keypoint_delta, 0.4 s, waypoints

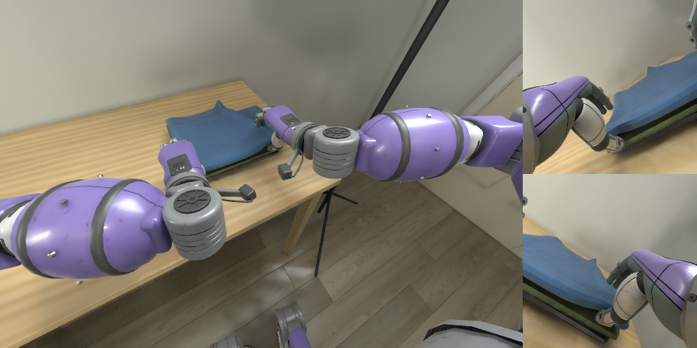R 11 308 374, -29 82 50, -40 -58 71, 53, tips 15 13 125, 21 81 125, 4 80 125, -12 80 122. L -165 311 268, -28 82 50, 41 58 -71, 53, tips 15 -13 125, 21 -80 126, 4 -81 125, -12 -81 122. Base. Head -22 52. Camera 376, 0 79 62, 100 0 0

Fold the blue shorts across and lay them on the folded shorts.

R502494497504505492499503501t500500500i500500500m500500500r500501500 L501495497501499497504507493t500500500i500499500m500500500r500499500 B500500500
